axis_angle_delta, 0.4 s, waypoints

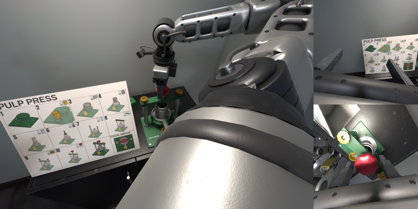R 277 -407 224, 0 0 -100, 34 -94 0, 64. L 425 150 423, 69 -61 -39, -72 -63 -30, 110. Base. Head -57 47. Camera 83 -67 559, 37 -57 -73, -84 -54 0

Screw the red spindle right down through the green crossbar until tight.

right position: -0.1 0.0 0.0; rotation: -0.01 0.00 1.00 51.7
left position: -0.1 0.0 0.0
base: 0.0 0.0 0.0
